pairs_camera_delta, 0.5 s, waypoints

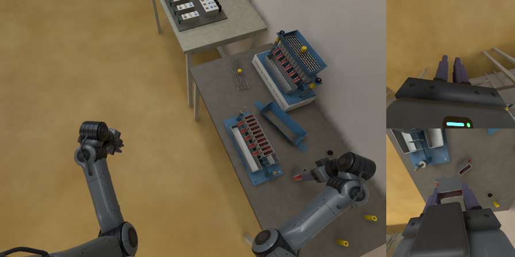R 492 190 722, 0 36 93, 93 -34 13, 54. L -332 87 782, 0 37 93, 17 -92 36, 17. Base. Camera 966, 0 -36 -93

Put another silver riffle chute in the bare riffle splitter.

R: position x=-77 y=-62 z=+2 rotation rx=+5.5 ry=+3.0 rz=-0.5 grip=-5 | L: position x=+0 y=+0 z=+0 | base forward=+0 left=+0 turn_left=+0.0
